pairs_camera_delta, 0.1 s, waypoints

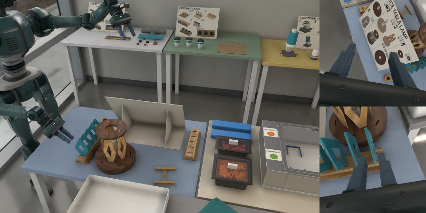R -454 165 1431, 77 62 14, -27 51 -82, 21. L -170 -388 1555, 47 88 5, -70 40 -59, 58. Base. Camera 1055, -2 -83 -56

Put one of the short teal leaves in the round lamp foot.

R: position x=+21 y=+27 z=+12 rotation rx=-0.3 ry=-0.7 rz=+0.1 | L: position x=-1 y=+0 z=-1 rotation rx=+0.5 ry=+0.2 rz=+0.2 | base forward=+0 left=+0 turn_left=+0.0
